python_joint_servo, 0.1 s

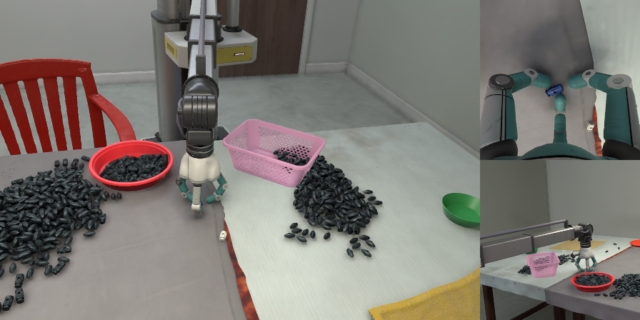R joints 21 241 244 0 -90 -52, 913 -329 -2, 0 0 -100, 86 52 0, 28, tips 0 -22 131, 19 11 131, -19 11 131. Torso joints 482. Camera 1637 -589 613, -76 38 -53, 42 91 5
arm.servo_j([0.364, 0.241, 0.244, -0.001, -1.570, -0.909])
arm.gripper.move(0.028)
arm.move_thumb(0.000, -0.022, 0.131)
arm.move_index(0.019, 0.011, 0.131)
arm.move_middle(-0.019, 0.011, 0.131)
torso.move(0.482)

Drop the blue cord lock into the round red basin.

arm.servo_j([0.364, 0.242, 0.244, -0.001, -1.571, -0.909])
arm.move_thumb(0.000, -0.023, 0.133)
arm.move_index(0.018, 0.010, 0.132)
arm.move_middle(-0.017, 0.010, 0.131)
